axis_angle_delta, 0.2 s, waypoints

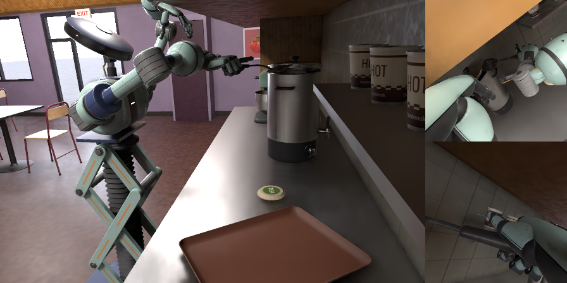R 596 -82 1295, 63 -21 -75, 51 -62 60, 0, tips 65 96 80, 22 40 70, 5 36 59, -11 37 48. L 301 98 1461, 0 0 -100, -100 0 0, 96, tips 15 12 123, 21 -106 124, 4 -106 125, -13 -107 122. Camera 718 -1185 1431, -20 93 -31, 98 20 -5

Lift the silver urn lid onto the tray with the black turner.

right position: -0.5 0.5 -0.6; rotation: 0.65 0.76 0.00 9.0; thumb: 0.0 0.0 0.0; index: 0.0 0.1 -0.5; middle: 0.0 0.2 -0.4; ring: 0.0 0.2 -0.1
left position: 0.0 0.0 0.0; rotation: -0.58 -0.78 -0.23 0.1
